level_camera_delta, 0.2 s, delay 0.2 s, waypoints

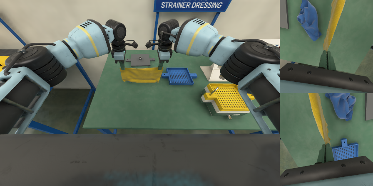R 127 383 471, 0 100 0, 0 0 100, 2. L -106 384 470, 1 100 1, 0 1 -100, 2. Base. Head 0 54. Camera 571, 0 81 58, 100 0 0

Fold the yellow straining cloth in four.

R500498502500500500501 L500500502500500500501 B500499500 E500500
